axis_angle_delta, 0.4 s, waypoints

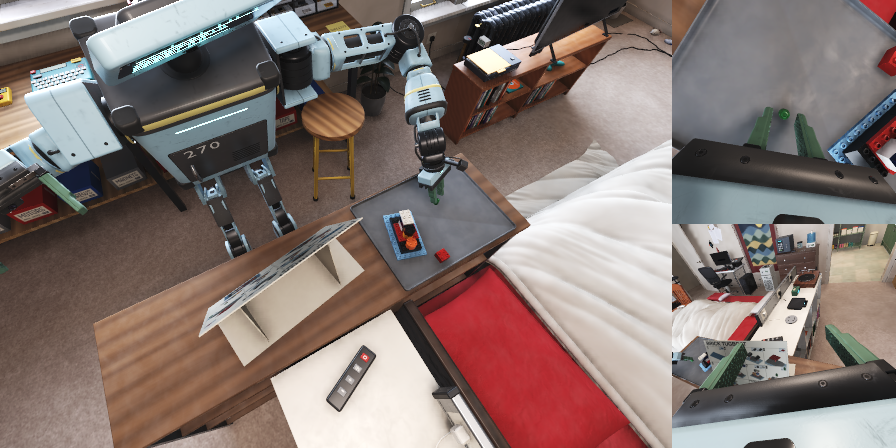R 387 -299 490, 86 39 -34, 42 -91 2, 110. L 430 556 42, 37 14 -92, 35 -94 0, 32. Base. Camera 775 -24 896, -42 24 -87, 48 88 1

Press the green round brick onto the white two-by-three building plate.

right position: 0.0 0.0 0.1
left position: 0.7 0.2 -1.4; rotation: -0.62 -0.16 -0.77 0.7
